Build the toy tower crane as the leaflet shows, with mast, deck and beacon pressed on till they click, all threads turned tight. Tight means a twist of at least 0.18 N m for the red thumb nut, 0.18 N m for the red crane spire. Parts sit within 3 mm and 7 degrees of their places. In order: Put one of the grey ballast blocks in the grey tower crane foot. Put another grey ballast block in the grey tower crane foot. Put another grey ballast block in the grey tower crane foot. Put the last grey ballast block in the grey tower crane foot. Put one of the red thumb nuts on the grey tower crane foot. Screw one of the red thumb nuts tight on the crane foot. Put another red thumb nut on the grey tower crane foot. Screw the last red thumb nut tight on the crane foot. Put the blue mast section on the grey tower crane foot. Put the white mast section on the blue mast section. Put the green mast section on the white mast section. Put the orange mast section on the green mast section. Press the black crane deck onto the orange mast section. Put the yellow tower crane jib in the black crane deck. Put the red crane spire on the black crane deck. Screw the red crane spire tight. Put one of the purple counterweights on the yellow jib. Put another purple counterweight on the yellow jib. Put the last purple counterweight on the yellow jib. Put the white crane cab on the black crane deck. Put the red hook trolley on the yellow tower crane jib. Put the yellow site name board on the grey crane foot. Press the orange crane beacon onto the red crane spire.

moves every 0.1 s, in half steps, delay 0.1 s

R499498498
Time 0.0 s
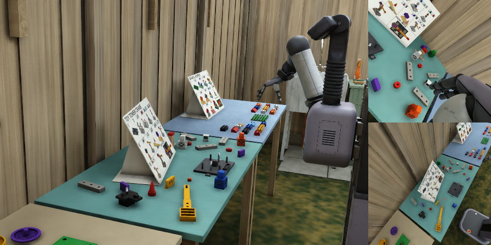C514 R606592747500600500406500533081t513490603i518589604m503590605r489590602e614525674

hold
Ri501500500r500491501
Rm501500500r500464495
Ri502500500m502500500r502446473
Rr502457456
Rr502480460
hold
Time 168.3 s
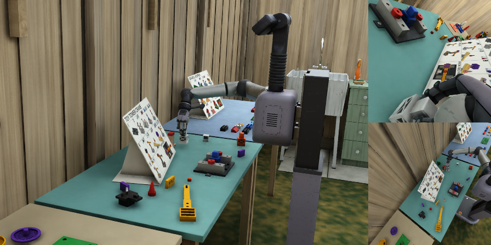C514 R508635759500600500477500403019t513521604i520552605m506552605r492534549e584584784

R565356486500476500500
R571360477500470500500
R576368460500462500500
R582390433500446500500
R585416408499432498500
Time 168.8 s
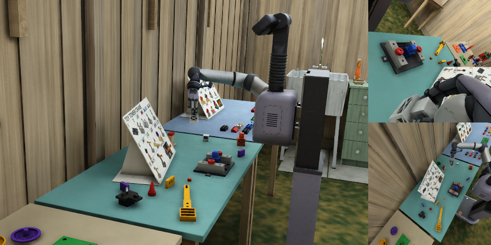C514 R520610755499600500494500400019t513521604i520552605m506552605r492535547e590578785

R585448386499422498500
R580474373499414498500e465486489
R578490363499412498500
R576500359499410498500
R569510356499410498500
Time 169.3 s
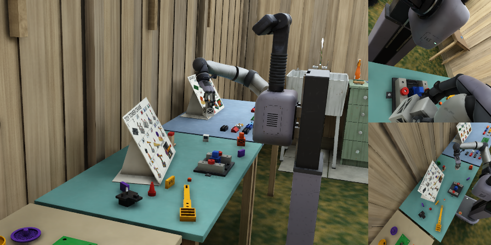C514 R537599732500600500549500413019t513521604i520552605m506552605r492535547e585572783

R560524356499412498500
R538548361499422498500
R515572368499432498500e378510426
R494592384497444499500
R480602400497456499500
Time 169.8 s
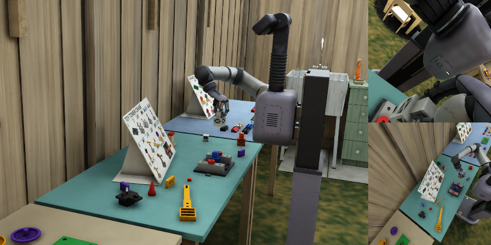C514 R545605707501600500585500448019t513521604i520552605m506552605r492535547e568570774

R478604423498470501500
R482598448498482501500
R490570472
R495538487
hold
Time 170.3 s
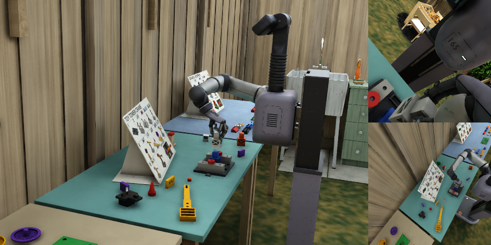C514 R542625692501600499595499467019t513521604i520552605m506552605r492535547e552577762

hold
hold
hold
R502504499501502502500
R502510499502504504500
R502520499
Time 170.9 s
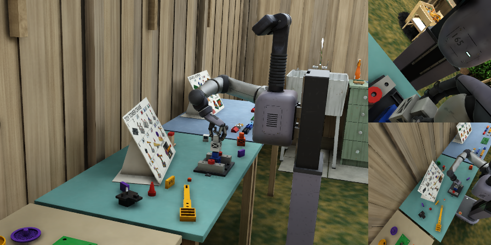C514 R542627692500600499594500467019t513521604i520552605m506552605r492535547e552578762

R500530500
R499536498e499520503
R499534498e496526500
R502524499e498518501
R502512499
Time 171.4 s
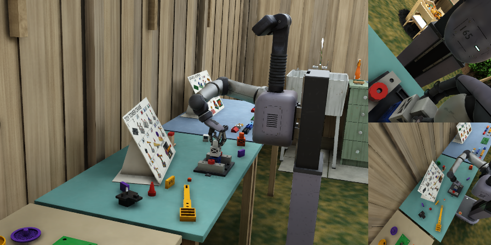C514 R541633692499600500594500466019t513521604i520552605m506552605r492535547e551581762

hold
hold
hold
R501510497
R501522497
R501532497
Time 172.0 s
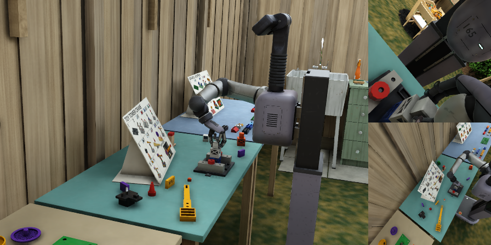C514 R542634692499600500594501466019t513521604i520552605m506552605r492535547e551582762

R499540498
R499542498
hold
R496500500500500500500
R495500498
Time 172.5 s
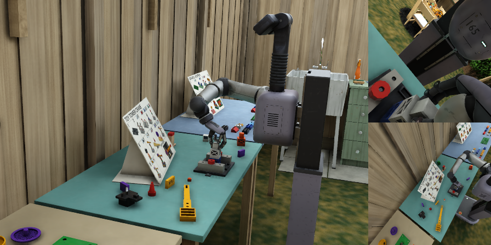C514 R542635692498600500594502466019t513520604i520551604m506551604r492535547e551581762

hold
R497502499
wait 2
R499500498
R499496498
R499494498
hold
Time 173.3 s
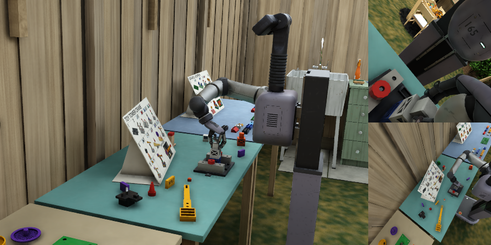C514 R541635692498600500594502466019t513521604i520553605m506552605r492535547e551581762

Rt502522493i498488496m499488495r499501500
hold
R499496498
hold
Rt501520494i498489496m498489495
Rt500509498i499495499m499495498
Rt500499500i500501500m501500500
Rt500498500i500502500m501502500
Rt500497500i500503500m501503500
Rt500496500i500503500m500503500
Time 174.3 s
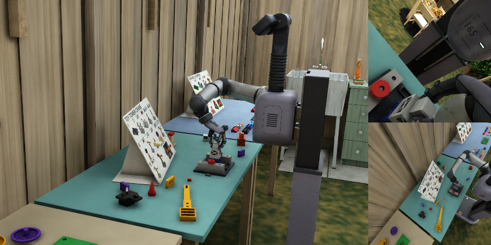C514 R541634692498600500594502466024t513519604i521555605m507555606r491536547e551581762

R501498497t500492500i500510500m500511500r500499503
R501468497t500492500i500512500m499512500r501498505
R500428500r501498506
R488412515500520500500
R469424541500546500500t500499500r500500503e544474542
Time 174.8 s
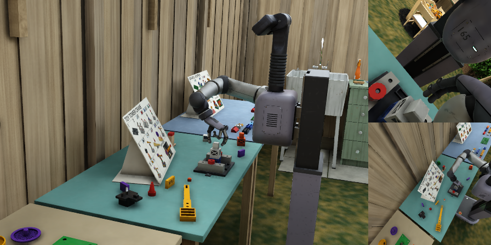C514 R541626692498600500593502464045t513511605i521568605m506568606r492534553e553577763

R454450562500570500500r500500502
R443474577499584498500
R439488581499592498500r500500501
R437494582499594498500i499500500
R437498582502594499500
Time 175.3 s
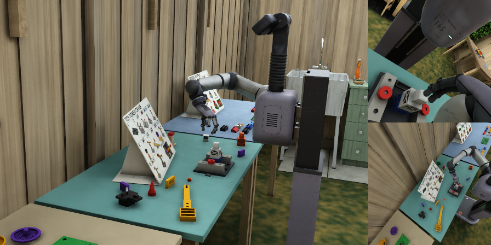C514 R531620705499600500566501425046t513510604i520568605m506568606r492534555e563575772

R435498583502594499500e570508543
R435500583500594500500
R435500583500594500500
R435500583500594500500
R437498582500594500500
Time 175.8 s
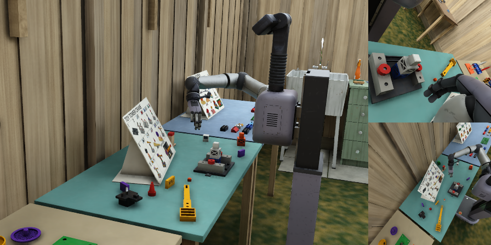C514 R519620722500600501507501400046t513510605i520568605m506568606r492534555e577576780

R437498582500594500500
R437500582501594502500e539502514
R437502582501594502500
R436504581501594502500
R437508582500594500500
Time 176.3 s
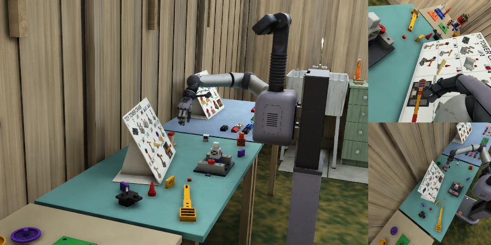C514 R506621739501600501445501416046t513510605i520568605m506568606r492534555e585576784

R435510583498594501500
R437512582498594501500
R437514582501594502500e490486494
R436518581501594502500e477488490
R434520582501594502500e466490486
